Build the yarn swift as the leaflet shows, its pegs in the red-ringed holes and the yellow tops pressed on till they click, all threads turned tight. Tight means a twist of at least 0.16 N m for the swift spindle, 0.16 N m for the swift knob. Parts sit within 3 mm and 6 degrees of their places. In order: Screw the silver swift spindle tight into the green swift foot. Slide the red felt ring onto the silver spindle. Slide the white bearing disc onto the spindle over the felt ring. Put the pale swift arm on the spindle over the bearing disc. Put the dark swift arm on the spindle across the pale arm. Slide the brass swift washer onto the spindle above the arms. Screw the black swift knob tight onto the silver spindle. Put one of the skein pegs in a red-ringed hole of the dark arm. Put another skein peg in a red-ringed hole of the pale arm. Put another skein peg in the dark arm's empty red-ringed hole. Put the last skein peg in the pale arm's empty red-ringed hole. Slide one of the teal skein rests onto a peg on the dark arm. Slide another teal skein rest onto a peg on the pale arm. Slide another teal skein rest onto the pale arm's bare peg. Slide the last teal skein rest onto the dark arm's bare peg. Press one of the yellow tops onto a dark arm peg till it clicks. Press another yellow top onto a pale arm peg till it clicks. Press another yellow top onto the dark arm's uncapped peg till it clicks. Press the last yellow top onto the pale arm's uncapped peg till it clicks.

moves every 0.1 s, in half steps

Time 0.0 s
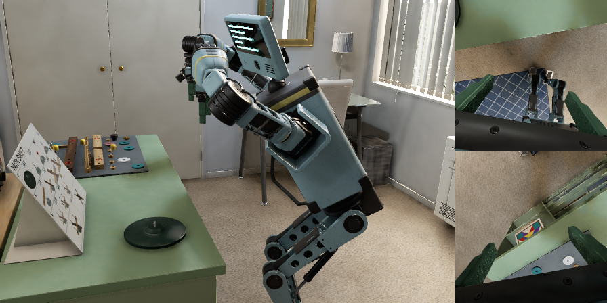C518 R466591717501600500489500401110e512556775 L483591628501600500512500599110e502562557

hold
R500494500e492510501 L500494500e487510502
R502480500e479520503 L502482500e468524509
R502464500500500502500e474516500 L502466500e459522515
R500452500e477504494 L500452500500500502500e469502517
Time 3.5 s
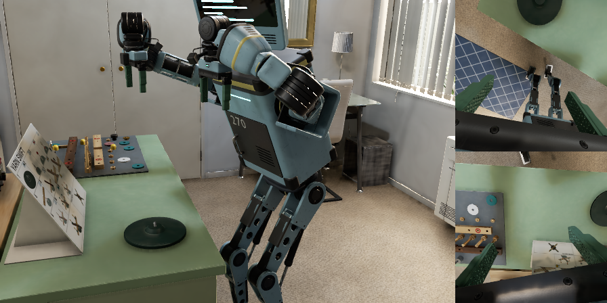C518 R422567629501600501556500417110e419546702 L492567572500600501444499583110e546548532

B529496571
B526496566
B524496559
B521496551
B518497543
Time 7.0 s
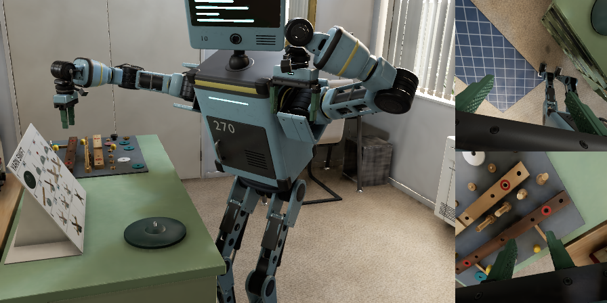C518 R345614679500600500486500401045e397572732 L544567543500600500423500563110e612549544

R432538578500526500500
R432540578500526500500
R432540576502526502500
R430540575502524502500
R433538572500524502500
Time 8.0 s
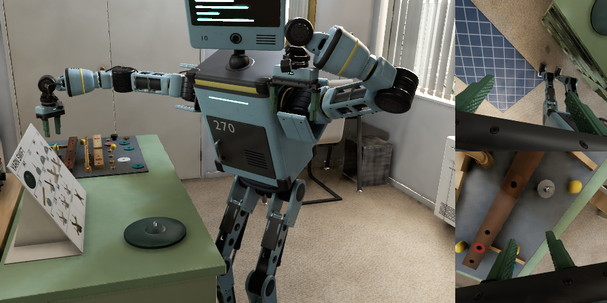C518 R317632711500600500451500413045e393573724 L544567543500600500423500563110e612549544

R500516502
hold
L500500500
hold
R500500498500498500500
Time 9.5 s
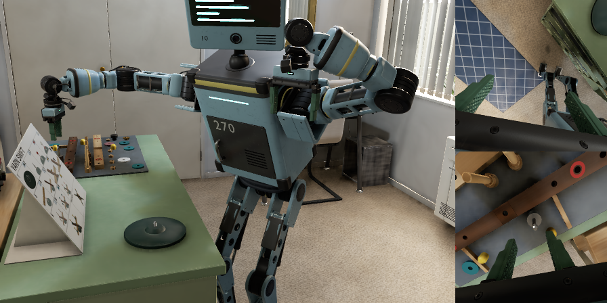C518 R328629691499600500498500400045e395573729 L544567543500600500423500563110e612549544

R509514483500488500500
R503518492
R502512498500500498500
hold
R500500500
hold
R500502500
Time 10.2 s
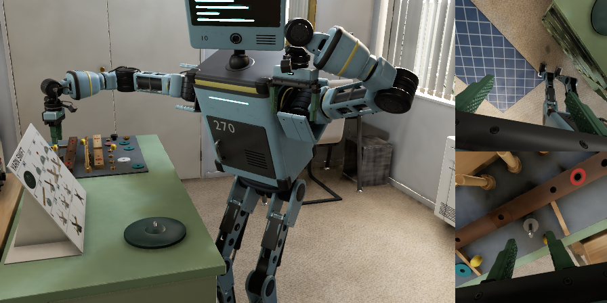C518 R329632690500600500501500400045e395574729 L544567543500600500423500563110e612549544

R500512500
R500524500
R500538500
R500546500
R500548500
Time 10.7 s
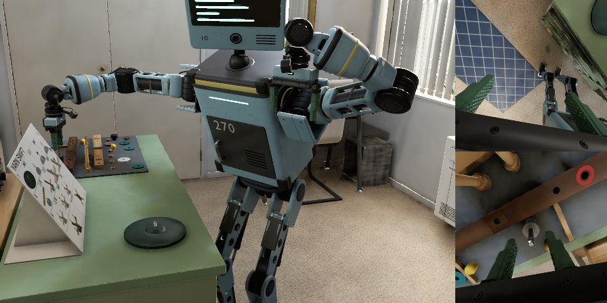C518 R329638690500600500501500400045e395575728 L544567543500600500423500563110e612549544

R500548500
R500546500
R500542500
R500532500
R500520500500498500475
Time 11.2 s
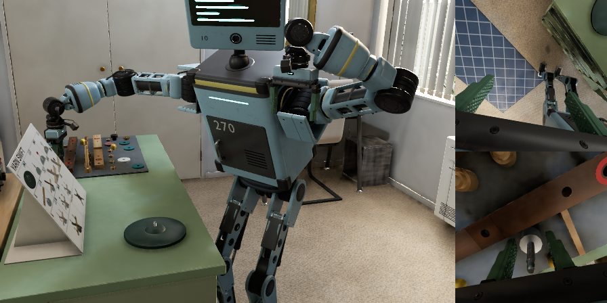C518 R329651690500600500501500400045e394577726 L544567543500600500423500563110e612549544

R500510500
hold
hold
hold
hold
R500486500
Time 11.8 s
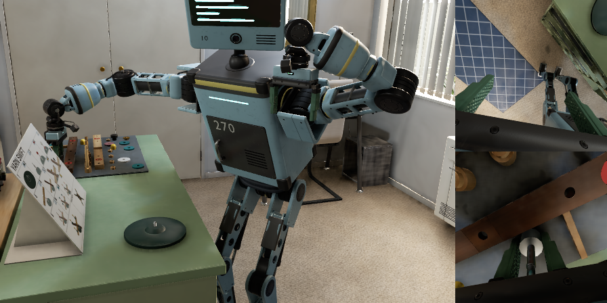C518 R329652690500600500502500400031e394577726 L544567543500600500423500563110e612549544

R500468498
R503444496
R508430491500498500500
R518444481500494500500
R528468464500492500500
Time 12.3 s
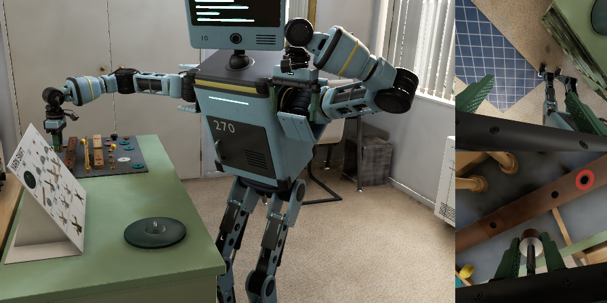C518 R331639687500600500504500400031e395575729 L544567543500600500423500563110e612549544

R544488445500486500500
R557494427500480500500
R565498418500478500500
R566496414500478500500e489490484
R567498416500478498500e488488478
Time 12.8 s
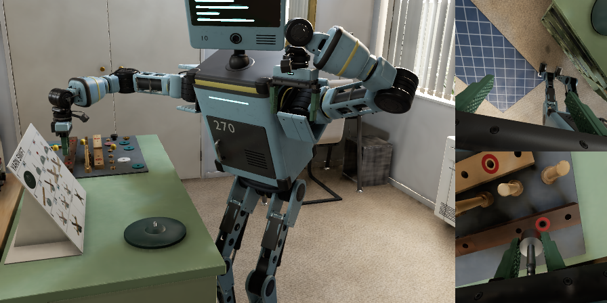C518 R346638669499600501521501402031e394574727 L544567543500600500423500563110e612549544

R566496414498478498500e485490469
R567498416498478500500e484494465
R568496414500478500500e483492458
R568498414500478500500e480490450
R568496414500476500500
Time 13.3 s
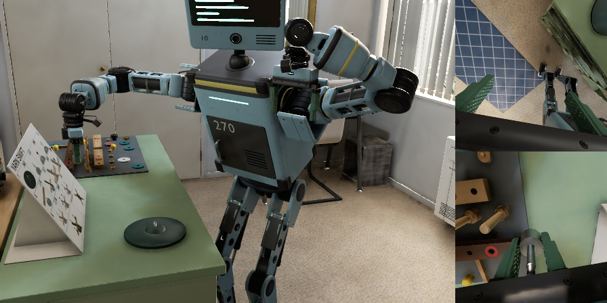C518 R362637648500600500538500408031e390572717 L544567543500600500423500563110e612549544

R567496416500476500500
R565496416498478500500
R568498414498478498500
R568496414500478498500
R568496414500478500500e492486415
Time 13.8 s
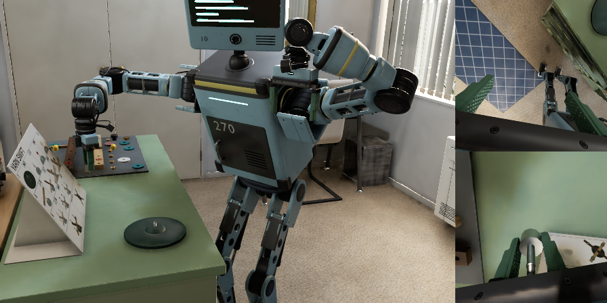C518 R381636623500600500559500419031e386570698 L544567543500600500423500563110e612549544

R568498414500478500500e497488412
R567496416500478500500e501492411
R567498418500478500500e507492412
R565496416498478500500
R568494412498476500500
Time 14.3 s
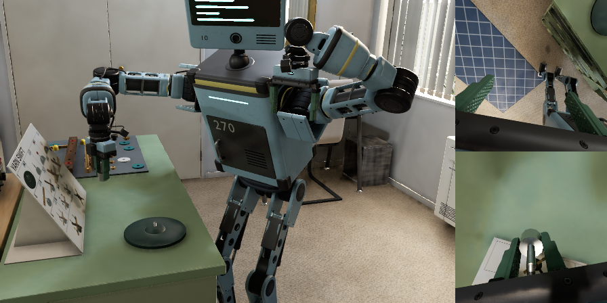C518 R399636599500600500574500433031e386567674 L544567543500600500423500563110e612549544

R567500416500476500500
R568496414500478500500
R567496416500478500500e536496409
R567496416498478500500
R565496416498478500500
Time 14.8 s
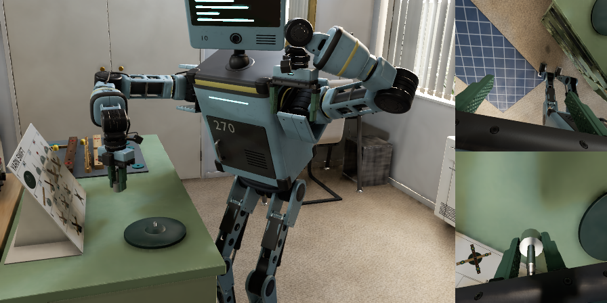C518 R415636579500600501586500449031e395568649 L544567543500600500423500563110e612549544

R568496414500478500500
R567498416500478502500
R565496416498478502500
R565496416498478500500
R565496418500478500500
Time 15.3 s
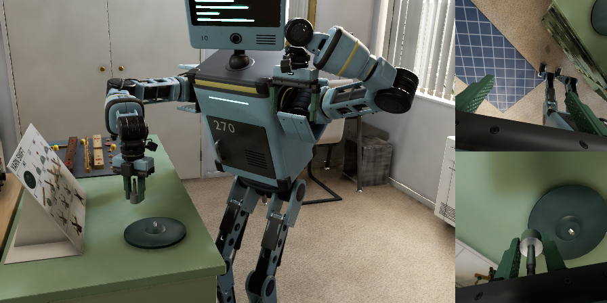C518 R434635554500600500595500469031e412570627 L544567543500600500423500563110e612549544

R562498421500478502500
R555498428498480502500
R542502446498486500500
R528508464500490500500
R514514480
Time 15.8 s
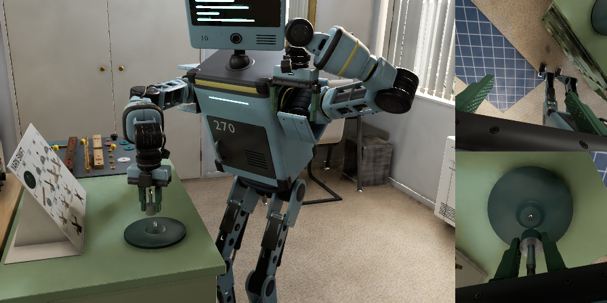C518 R447635538500600500599500484031e434574612 L544567542500600500423500563110e612549544

R504518490
R498512498
R500504500
hold
hold
R502498514
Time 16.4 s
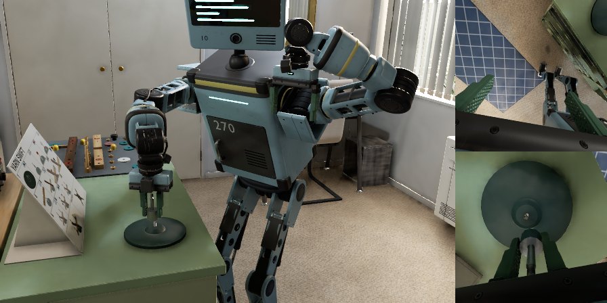C518 R448638536500600500599500485031e436576611 L544567543500600500423500563110e612549544

R501500529
R500508535
R503516531
R503522519500500500500
R501522506
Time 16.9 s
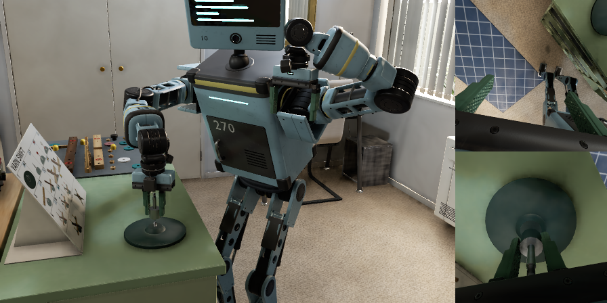C518 R449641543500600500599500485031e427576616 L544567543500600500423500563110e612549544

R500516500
R500508498
R498506498
R498506498
R500506500
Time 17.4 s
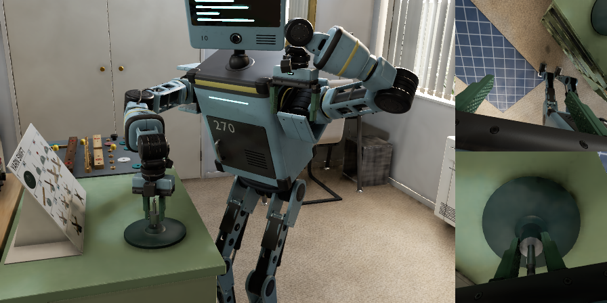C518 R449645543500600500599500485031e428577616 L544567543500600500423500563110e612549544

R500508500
R500508502
R500508500
R500504500
hold
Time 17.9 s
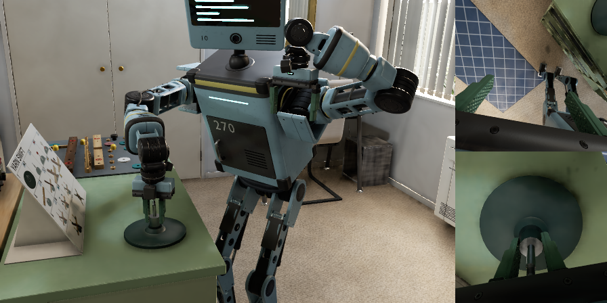C518 R449647543500600500599500485031e428579616 L544567543500600500423500563110e612549544

hold
R500500500500542500500e500492500
R500500500500586500500
R500500500498604500500
R500500500498606498500
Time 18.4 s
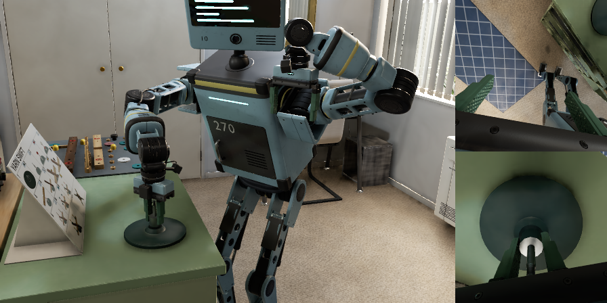C518 R449647543499600500579500439031e428577615 L544567543500600500423500563110e612549544

R500500500498606498500
R500500500498606498500
R502500500498606498500
R502500500498606500500
R502500500498606500500
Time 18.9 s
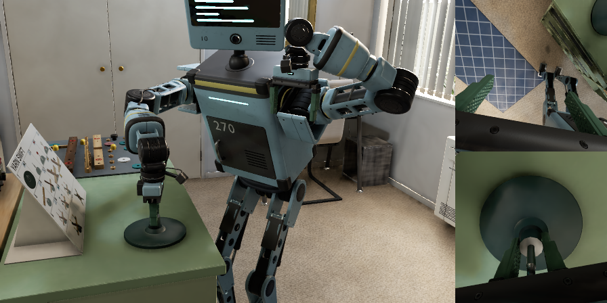C518 R449647543500600501503501400031e428577615 L544567543500600500423500563110e612549544

R500500500498606500500e500488502
R500500500496606499500
R500500500496606499500
R500500500498606500500
R500500500498604500500
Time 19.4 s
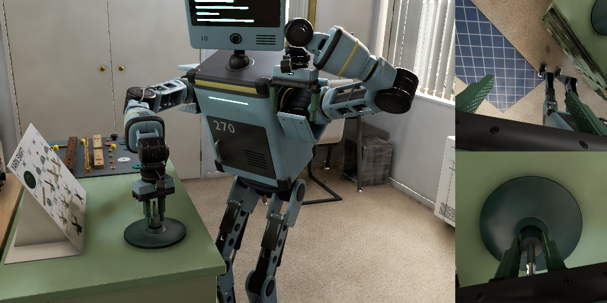C518 R449647543500600500413500450031e428575615 L544567543500600500423500563110e612549544

R500500500498604500500
R500500500498606500500
R500500500500606500500
R500500500500606500500
R500500500498606500500
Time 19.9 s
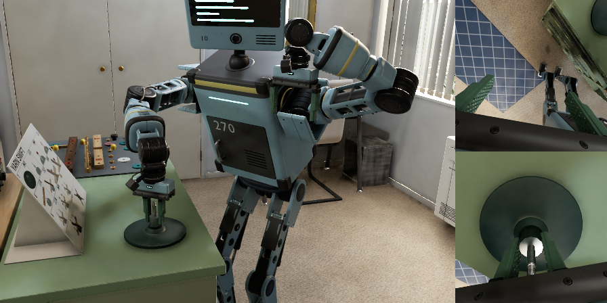C518 R449647543500600500410500543031e429574615 L544567543500600500423500563110e612549544

R500500500498608500500
R500500500498606498500
R500500500498606498500e502488498
R500500500498606498500
R500500500498606500500
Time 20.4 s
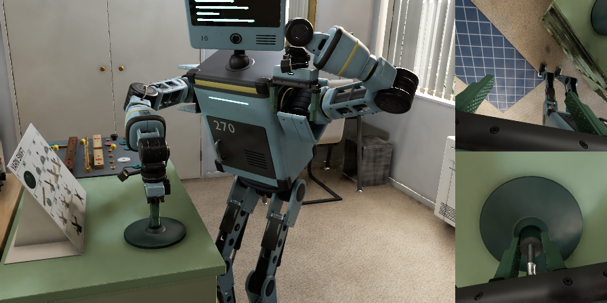C518 R449647543499600500476500597031e430572615 L544567543500600500423500563110e612549544

R500500500498606500500
R500500500498606500500
R500500500498606500500
R500500500498600500500
R500500500498562500500
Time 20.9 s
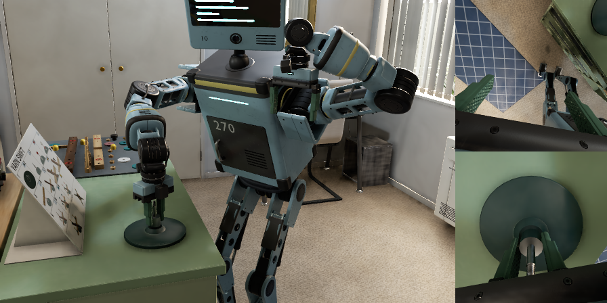C518 R449647543500600501573500568031e430571614 L544567543500600500423500563110e612549544

R500500500498522500500
hold
hold
R500502500498466500510
R500502500500428502509
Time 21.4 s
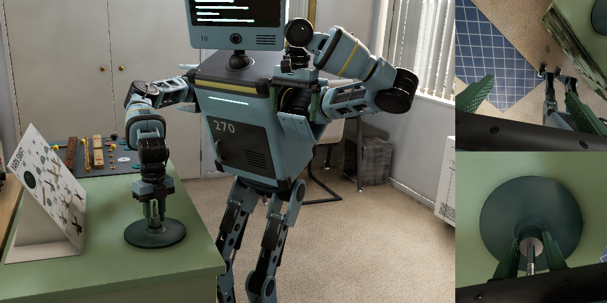C518 R449647543500600500578500562034e430571614 L544567543500600500423500563110e612549544

R500500500500406502500
R500500500500394500500
R500500500500390500500
R498500500500390500500
R500500500500390502500
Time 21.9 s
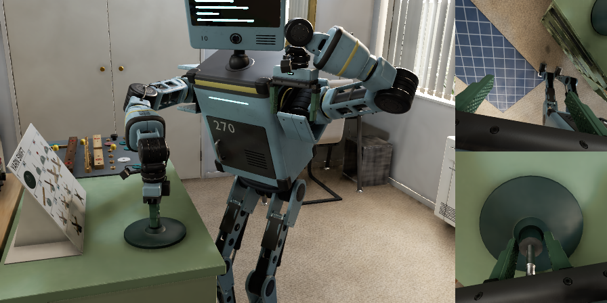C518 R449647543500600500487500599040e429573615 L544567543500600500423500563110e612549544

R500500500500388502500
R500500500500388500500
R500500500502388500500
R500500500502388502500
R502500500500388502500
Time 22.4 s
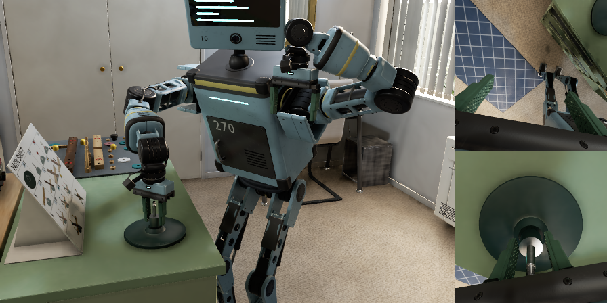C518 R449647543500600500413500549040e429575615 L544567543500600500423500563110e612549544

R500500500500388500500
R498500500500388500500e498502500
R500500500500388500500
R500500500500388500500
R500500500502390502500
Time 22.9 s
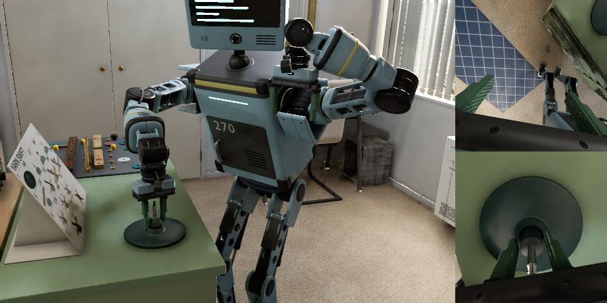C518 R449647543500600500420500441040e428576615 L544567543500600500423500563110e612549544

R500500500502390502500
R500500500500388500500
R500500500500388500500
R500500500500388500500
R500500500500388500500
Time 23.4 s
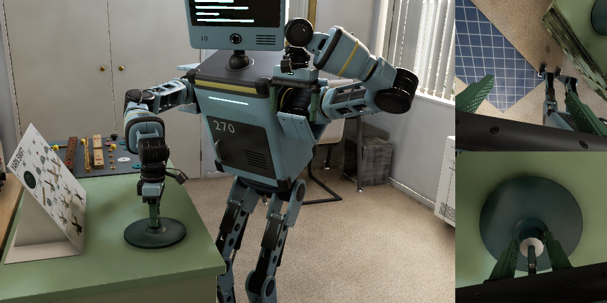C518 R449647543500600500510500401040e428577616 L544567543500600500423500563110e612549544

R498500500500390502500
R500500500502394502500
R500500500502418500500
R500502500500448500500
R500502500500476500500
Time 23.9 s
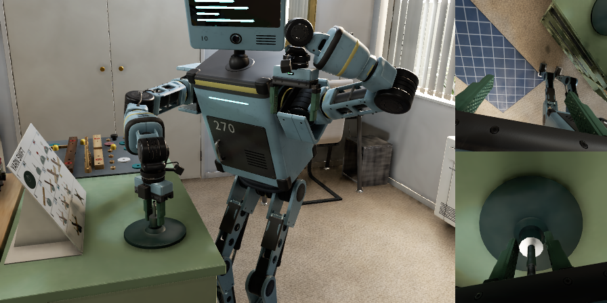C518 R449647543500600500579500439040e427578616 L544567543500600500423500563110e612549544

hold
hold
R500500500500500500480
hold
hold
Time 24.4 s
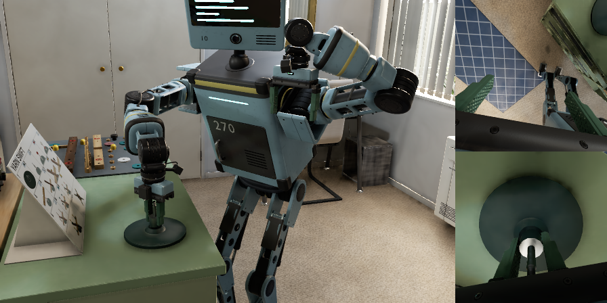C518 R449647543500600500581500442031e428579616 L544567543500600500423500563110e612549544

hold
R500500500500508500500
R500500500500544500500e502490498
R500500500500582500500
R500500500498600500500
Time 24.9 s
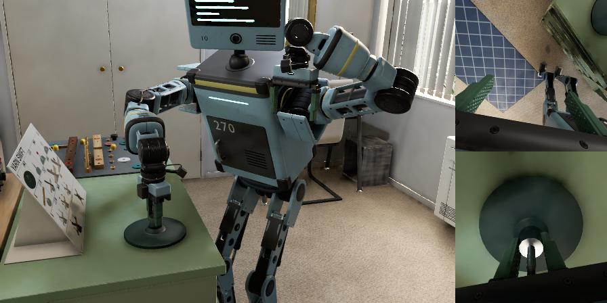C518 R449647543500600500560500420031e428577615 L544567543500600500423500563110e612549544

R500500500498604500500
R500500500498606500500
R500500500498606500500
R500500500498604498500
R500500500498604500500
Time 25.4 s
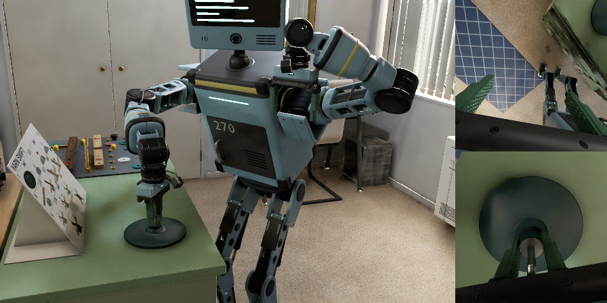C518 R449647543500600500459500409031e428577615 L544567543500600500423500563110e612549544

R500500500498604500500
R500500500498606500500
R500500502498604500500
R500500502498606500500
R500500502498606500500e498488502
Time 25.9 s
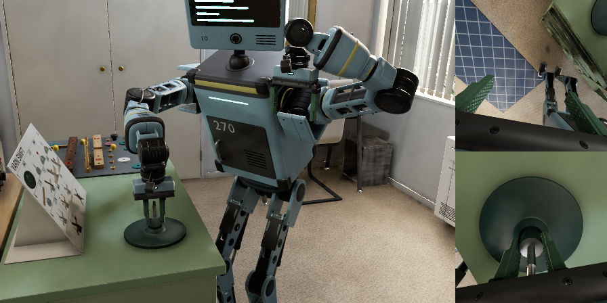C518 R449647543500600500404500473031e428576615 L544567542500600500423500563110e612549544

R500500502500606500500
R500500502500604500500
R500500502500604500500
R500500502500604498500
R502500502500604498500
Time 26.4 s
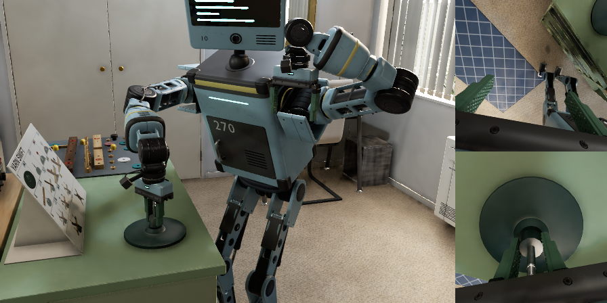C518 R449647543500600500423500564031e429574615 L544567542500600500423500563110e612549544

R502500500500606498500
R502500500498606498500
R502500500498604498500
R502500500498604498500e502486500
R502500500498604498500
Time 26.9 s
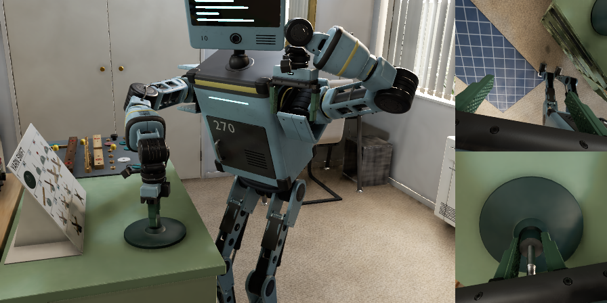C518 R448647543500600500520500598031e430572615 L544567543500600500423500563110e612549544

R502500500498606500500
R502500500498604500500
R502500500498596500500
R500500500498562500500
hold
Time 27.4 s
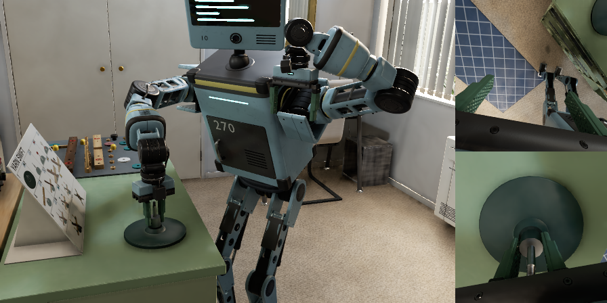C518 R449647543500600500582500558031e430571614 L544567543500600500423500563110e612549544

hold
hold
R500500500498466500510
R500500500498428502509
R500500500500406502500
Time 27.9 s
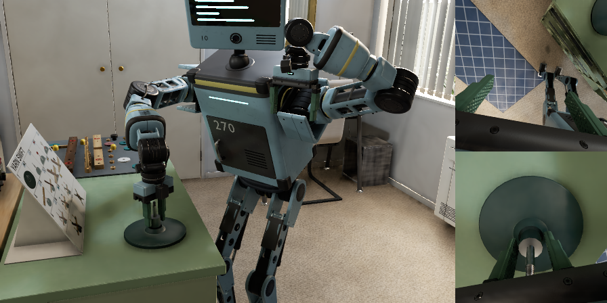C518 R449647543500600500558500582040e430571615 L544567543500600500423500563110e612549544

R500500500500394502500
R500500498500388500500
R500500500502388500500
R498500500502388502500
R500500500500388502500
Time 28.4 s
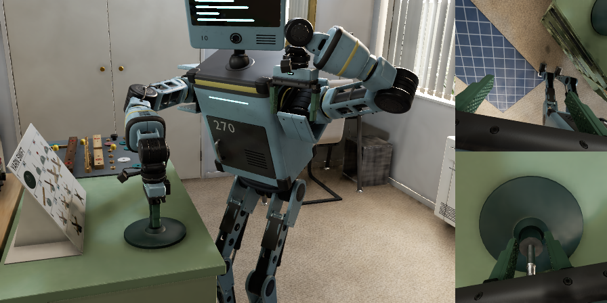C518 R449647543499600500460500592040e429573615 L544567543500600500423500563110e612549544

R500500500500386500500
R500500500500386500500
R500500500500388500500
R500500500500388500500
R500500500500388502500
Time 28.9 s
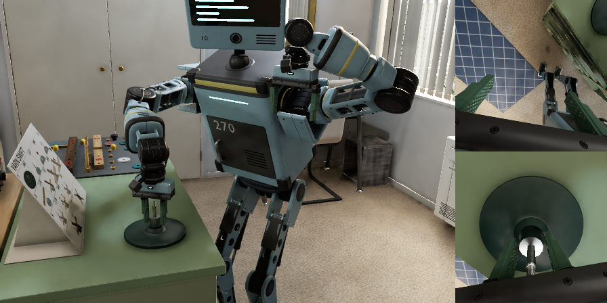C518 R449647543500600500402500522040e428575615 L544567543500600500423500563110e612549544

R500500500500386502500
R500500500502388500500
R500500500502388500500
R500500500500388502500
R500500500500386502500
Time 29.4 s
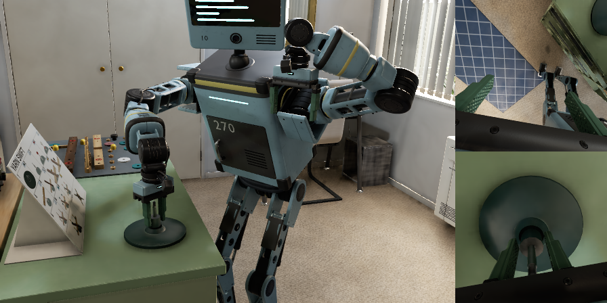C518 R449647543499600500440499420040e428577615 L544567543500600500423500563110e612549544

R500500500500388500500
R500500500502388500500
R500500500502386500500e502498498
R500500500500386500500
R500500500500388502500
